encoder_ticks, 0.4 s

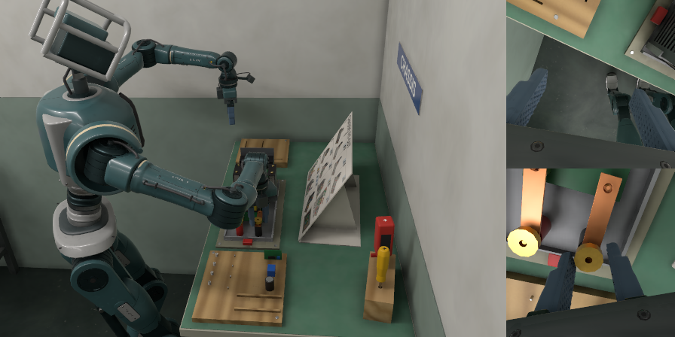R joints 68 36 -87 95 -108 82 -31, 459 -145 55, -1 1 -100, 100 2 -1, 33. L joints 102 49 -105 84 -82 84 -160, 524 298 214, 0 0 -100, -24 -97 0, 84. Torso joints 449. Base. Camera 44 -1335 995, 28 81 -51, 94 -35 -4
2823,2454,1061,3127,818,2979,1692,33,3207,2604,849,3009,1120,3008,231,84,449,0,0,2048

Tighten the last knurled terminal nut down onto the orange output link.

2871,2449,999,3121,853,2946,1083,33,3209,2604,850,3009,1121,3009,231,84,448,0,0,2048
